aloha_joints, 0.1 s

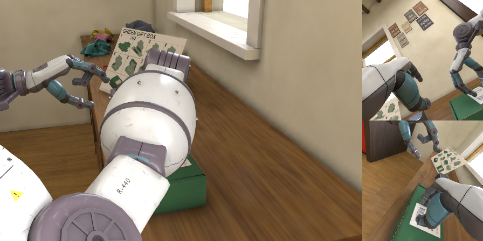R joints 56 35 -49 105 66 -69 -23, 628 -28 117, 0 0 -100, 30 95 0, 36, tips 21 30 153, 30 86 154, 6 86 154. L joints 9 48 -26 133 133 31 -99, 578 160 225, 80 -23 -56, -54 15 -83, 38, tips 21 -18 153, 21 -98 155, 9 -54 93. Torso joints 514. Base. Camera 248 -772 535, 50 78 -38, 84 -54 -1
[0.165, 0.831, -0.453, 2.324, 2.320, 0.539, -1.732, 0.32, 0.021, -0.018, 0.153, 0.021, -0.098, 0.155, 0.009, -0.054, 0.093, 0.983, 0.607, -0.855, 1.838, 1.148, -1.207, -0.404, 0.30, 0.021, 0.030, 0.153, 0.030, 0.086, 0.154, 0.006, 0.086, 0.154, 0.514, 0.000, 0.000, 0.000]

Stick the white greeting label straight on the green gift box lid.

[0.165, 0.831, -0.454, 2.324, 2.319, 0.539, -1.732, 0.32, 0.021, -0.019, 0.153, 0.021, -0.098, 0.155, 0.008, -0.054, 0.093, 1.010, 0.623, -0.834, 1.886, 1.146, -1.242, -0.345, 0.30, 0.021, 0.029, 0.153, 0.030, 0.086, 0.154, 0.006, 0.087, 0.155, 0.514, 0.000, 0.000, 0.000]
